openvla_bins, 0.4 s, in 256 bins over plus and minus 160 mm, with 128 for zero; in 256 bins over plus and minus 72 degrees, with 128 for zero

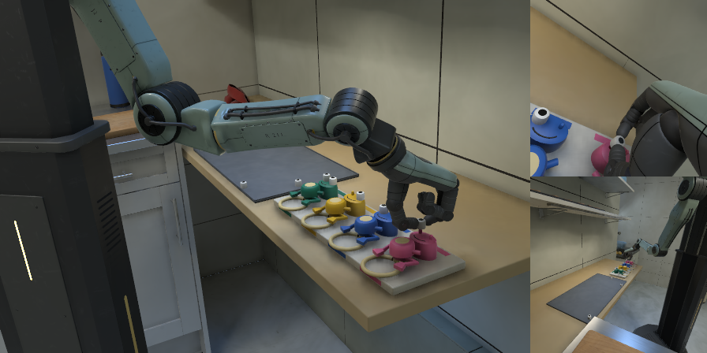R 276 90 910, 13 92 36, 96 -21 16, 4, tips 22 39 129, 24 70 131, 8 54 76, -13 52 68. Base. Camera 493, -8 -93 -36

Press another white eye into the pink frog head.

129 134 130 129 128 127 0 128 128 128 128 128 128 128 128 128 128 127 128 128 128 128
